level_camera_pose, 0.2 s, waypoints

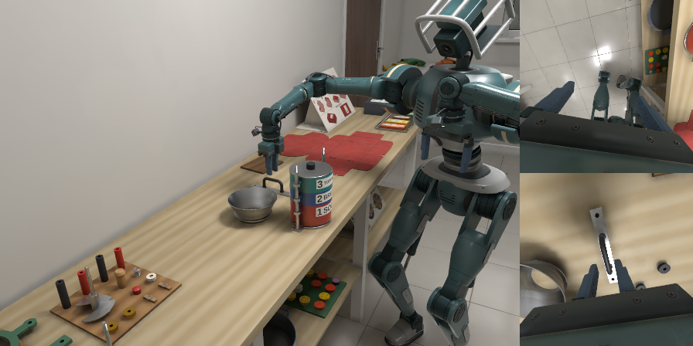R 14 635 1467, 0 100 0, 56 0 83, 30. L 481 465 1077, 0 100 0, -55 0 83, 110. Base. Camera 1526, -2 40 92, 100 5 0
R503659617500600500556500583030 L620616519500600500445500583110 B500500500

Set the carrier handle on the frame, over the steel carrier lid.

R504664617500600500556500583030
